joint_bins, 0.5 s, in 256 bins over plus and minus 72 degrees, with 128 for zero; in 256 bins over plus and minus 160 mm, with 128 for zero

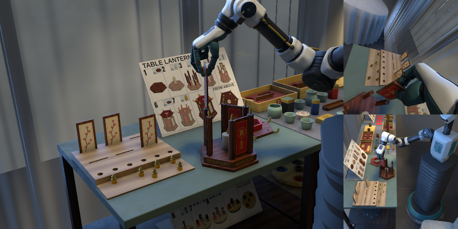R joints 27 46 117 56 -96 5, 480 -355 299, 1 -1 -100, 95 32 1, 2, tips 15 37 124, 24 54 125, 7 55 125, -10 41 61, -21 40 55. Torso joints 442. Base. Camera 196 790 611, 31 -88 -36, -95 -31 -5

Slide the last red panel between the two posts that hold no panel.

122 129 129 127 133 128 0 128 128 128 128 128 128 128 128 128 128 128 128 128 128 128 128 128 128 128
